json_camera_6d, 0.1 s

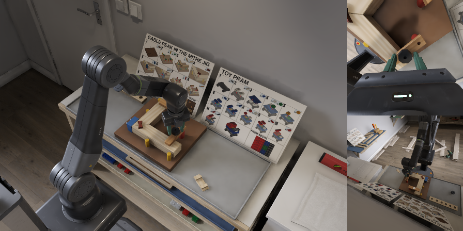R 9 67 1389, 0 65 76, 95 -24 21, 46. Base. Camera 1226, 0 -66 -75
{"arm": {"position": [0.009, 0.067, 1.389], "rotation": [-0.321, -0.717, 0.618, 0.947, -0.243, 0.210], "gripper": 0.046}, "base": [0.000, 0.000, 0.000]}

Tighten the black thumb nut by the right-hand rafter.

{"arm": {"position": [0.009, 0.066, 1.390], "rotation": [-0.704, -0.538, 0.464, 0.710, -0.533, 0.459], "gripper": 0.046}, "base": [0.000, 0.000, 0.000]}
